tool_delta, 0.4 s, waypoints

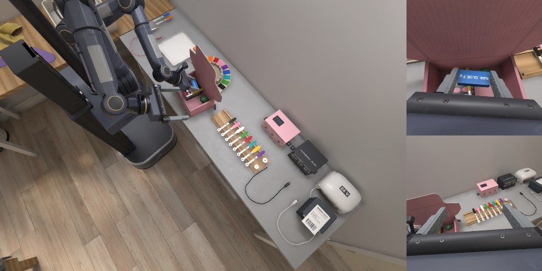R -81 635 356, 85 45 28, 30 3 -95, 110. L -44 937 646, 67 71 23, 32 0 -95, 61. Base. Camera 1063, 0 94 34, 100 0 0

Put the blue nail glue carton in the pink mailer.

R500499500500500500500 L487542545500499500498 B500500500
